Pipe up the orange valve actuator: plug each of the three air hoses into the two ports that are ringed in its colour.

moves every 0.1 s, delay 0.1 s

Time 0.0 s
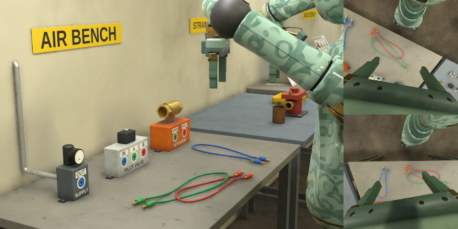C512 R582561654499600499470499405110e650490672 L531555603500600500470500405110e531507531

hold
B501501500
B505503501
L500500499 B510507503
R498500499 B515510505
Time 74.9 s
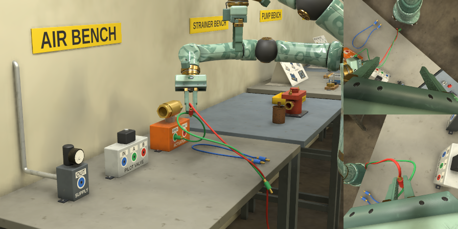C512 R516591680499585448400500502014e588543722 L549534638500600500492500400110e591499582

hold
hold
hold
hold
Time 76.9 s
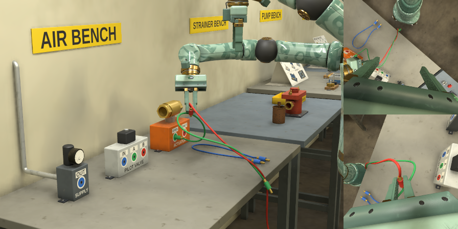C512 R516591680499585448400500502014e587543722 L549534638500600500492500400110e591499582

hold
hold
hold
hold
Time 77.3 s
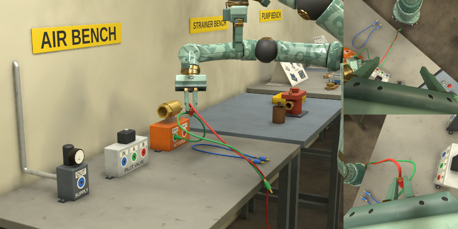C512 R516591680499585448400500502014e587543722 L549534638500600500492500400110e591499582

hold
R500497500493501500500
R501494501487502500500
R501492500483504500500
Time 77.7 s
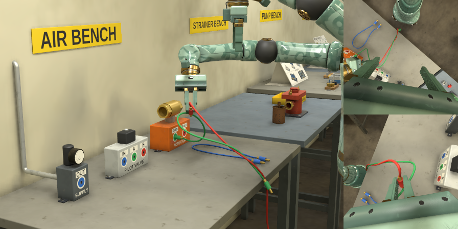C512 R516590680498580440400500503014e588545724 L549534638500600500492500400110e591500582

R502488498482505501500
R503484496483505501500
R503480495483504501500
R503479494484504501500
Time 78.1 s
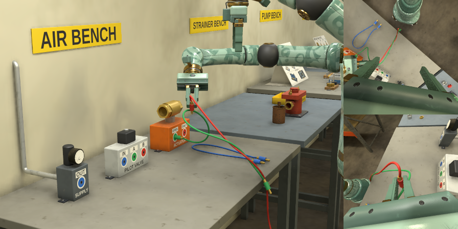C512 R516583679493563422400500510014e592549731 L549534638500600500492500400110e591499582

R504481495487503501500
R503486496491501501500
R502492497495500501500
R501496497
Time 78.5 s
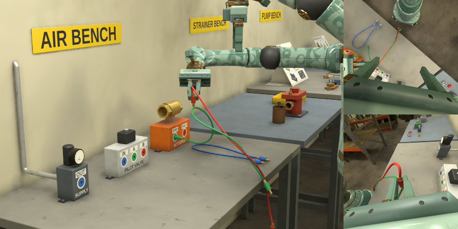C512 R517577677490551415401500512014e595551735 L549534638500600500492500400110e591500582

R500498499499500500500
hold
hold
hold
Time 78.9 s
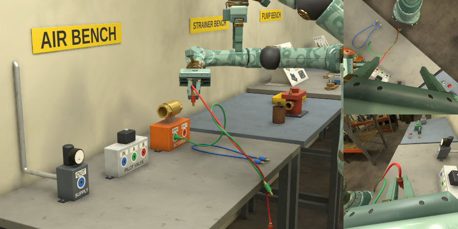C512 R517577677490551414401500512014e595551735 L549534638500600500492500400110e591500582

hold
hold
hold
hold
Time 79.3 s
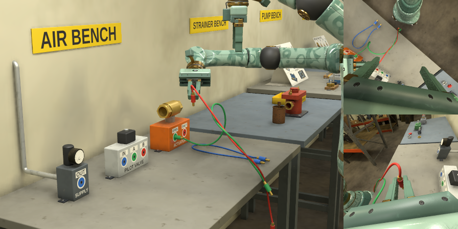C512 R517577677490551414401500512014e595551735 L549534638500600500492500400110e591499582

hold
hold
hold
R501499500
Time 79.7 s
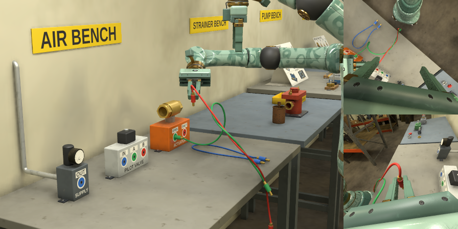C512 R517577677490551414401500512014e595551735 L549534638500600500492500400110e591499582

hold
hold
R501499500
B501501500
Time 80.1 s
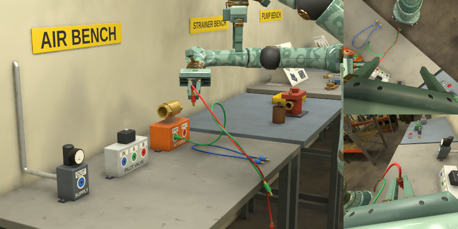C512 R517577677490551414401500512014e595551735 L549534638500600500492500400110e591500582

R502499501
B501502499
R502499502 B502503499
R503499502 B502503499
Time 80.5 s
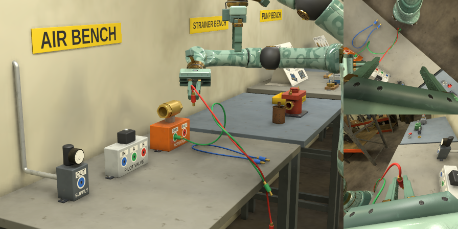C512 R517577677490551414401500512014e595551735 L549534637500600500492500400110e590500581

R502500502 B502503499
R503499502 B503504499
R504499502 B503504498
R503499502 B503505498
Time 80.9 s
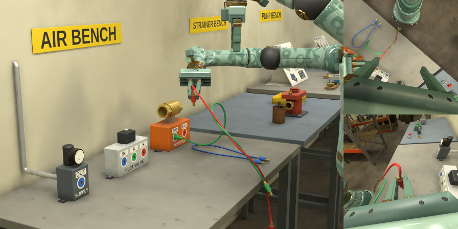C512 R517577677489551414401500513014e595552735 L547534636500600500492500400110e588499580

R504499503 B503505498
R504499503500499500500 B504506498
R505499504 B505506498
R504500504 B505506498
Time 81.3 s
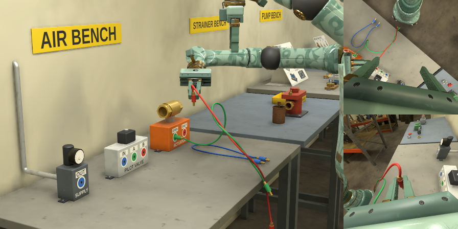C512 R518577677489551414401500512014e595552735 L546534635500600500491500400110e586499578

R504500504 B505507498
R506499505499499500500 B505507498
R506498504 B505508498
R506499504 B505508497
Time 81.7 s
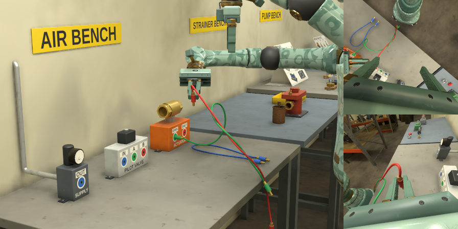C512 R517577677490550414401500512014e595552734 L543534632500600500491500400110e584499576

R506500505 B506509497
R506499506 B507509497
R506499505500499500500 B507509497
R507499505 B507509497
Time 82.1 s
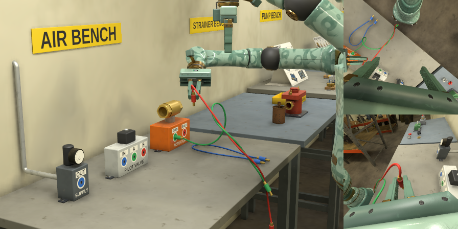C512 R517577677489550414401500512014e595552734 L540534630500600500490500401110e580499573

R508499506 B507510497
R508499506500499500500 B507511496
R507499506 B507511496
R507500507 B508511496
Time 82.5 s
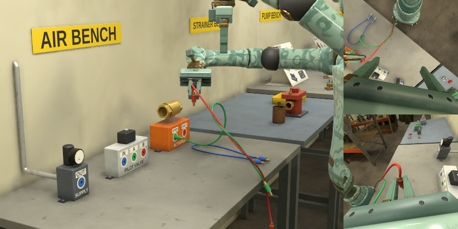C512 R518577677489551414401500513014e596552733 L537534627500600500489500401110e576500570

R508500507500499500500 B508511496
R508499507 B508512496
R508499507 B508512496
R509499507500499500500 B509512496
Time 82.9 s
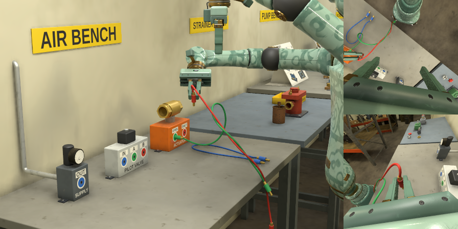C512 R518577678489551415401500513014e596552731 L533534624500600500487500401110e571500566

R508499507 B509512496
R508499508499499499500 B509513496
R509499508 B509513496
R510499508500499500500 B509513496
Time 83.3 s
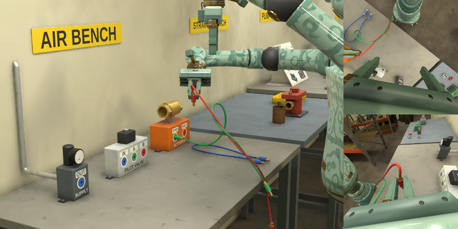C512 R517577678489550414401501513014e596552729 L529534621500600500486500401110e566500562

R509499508 B509513495
R509499508500499500500 B510513495
R509499508 B510514496
R509500508500499500500 B510514496
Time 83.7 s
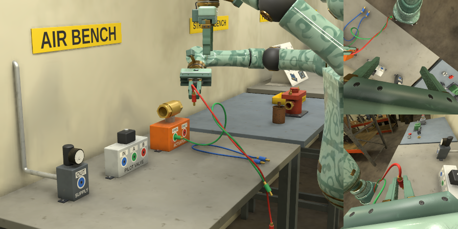C512 R517577678489550414401500513014e596552727 L524534617500600500485500401110e561499558

R510499508500499500500 B510514495
R510499508500499500500 B510514495
R509500509500499500500 B510514495
R510500509 B510514495
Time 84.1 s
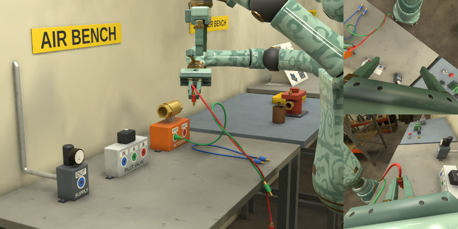C512 R518577678489551415401500513014e596551724 L519534613500600500483500401110e555500554

R510499508499499499500 B510514495
R510498508499498500500 B510515496
R509499508 B510515496
R509499509500499500500 B510515495
